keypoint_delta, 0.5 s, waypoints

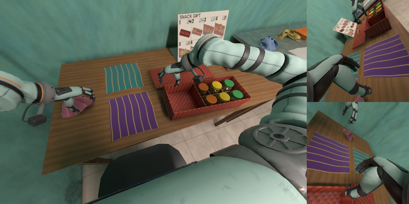R 84 358 320, 0 100 -1, -93 1 36, 55, tips 13 5 104, 18 73 105, 4 74 105. L -257 363 201, 0 100 0, -59 0 -80, 56, tips 13 -5 105, 18 -74 106, 3 -73 105. Base. Head -17 52. Camera 543, 3 86 51, 100 -4 0

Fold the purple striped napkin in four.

R474506489486500494514500507t500507500i500494500m500495500 L513509503514501504484500500t500494500i500504500m500504500
